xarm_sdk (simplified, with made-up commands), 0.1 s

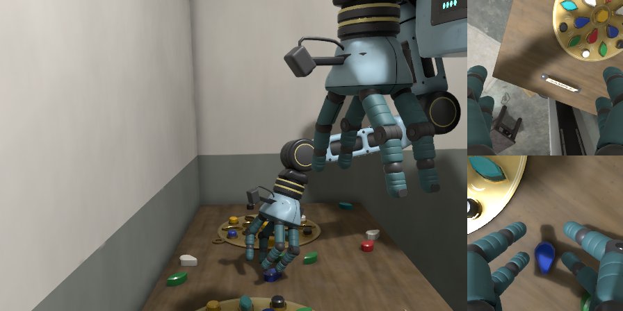R 401 -210 44, 41 9 -91, 22 -98 0, 36, tips 19 -26 131, 19 26 131, -19 26 131, -19 -26 131. L 431 138 289, 0 0 -100, 0 -100 0, 112, tips 19 66 131, 19 -66 131, -19 -66 131, -19 66 131. Base. Camera 702 488 374, -33 -93 -15, -94 33 -4
right.set_servo_cartesian([400.6, -210.0, 43.9, 179.9, -25.1, 12.9])
right.set_gripper_position(273)
right.move_thumb(18.6, -26.1, 130.9)
right.move_index(18.6, 26.0, 131.1)
right.move_middle(-18.6, 26.1, 130.8)
right.move_ring(-18.6, -25.6, 130.8)
left.set_servo_cartesian([431.1, 137.5, 289.3, 179.9, 0.1, 0.0])
left.set_gripper_position(850)
left.move_thumb(18.6, 66.1, 131.0)
left.move_index(18.6, -66.1, 131.0)
left.move_middle(-18.6, -66.1, 131.0)
left.move_ring(-18.6, 66.1, 131.0)
base.move(0.0, 0.0, 0.0)

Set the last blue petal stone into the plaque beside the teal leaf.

right.set_servo_cartesian([400.5, -209.9, 28.4, 179.9, -25.0, 12.7])
right.set_gripper_position(272)
right.move_thumb(18.6, -25.6, 131.3)
right.move_index(18.6, 25.9, 131.2)
right.move_middle(-18.6, 25.8, 130.9)
right.move_ring(-18.6, -25.9, 130.8)
left.set_servo_cartesian([431.2, 137.8, 289.2, 180.0, 0.1, 0.0])
base.move(0.0, 0.1, 0.0)
